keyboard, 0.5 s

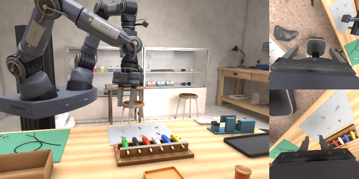R -33 178 661, -10 97 -23, 92 1 -39, 36. L -32 -7 917, 0 100 0, -43 0 -90, 110. Camera 284, 0 18 98, 100 -1 0

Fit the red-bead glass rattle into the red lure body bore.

R> d36 f41 w21 k13 q28 j1 x15
